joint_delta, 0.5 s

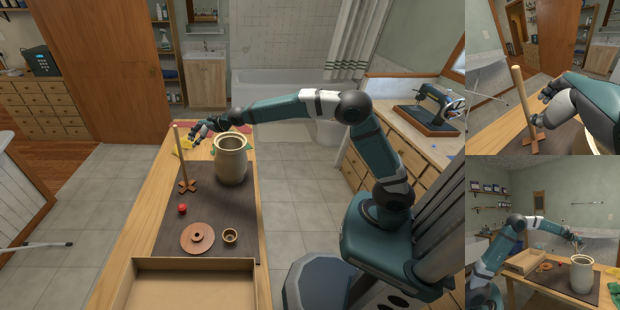R joints -9 31 81 13 57, 785 154 295, 39 57 -72, 84 -54 2, 36, tips 15 22 124, 21 72 125, 4 72 125. Torso joints 575. Camera 248 675 799, 43 -65 -62, -84 -54 -1

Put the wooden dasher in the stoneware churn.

R516564438498518501t500500500i500500500m500500500
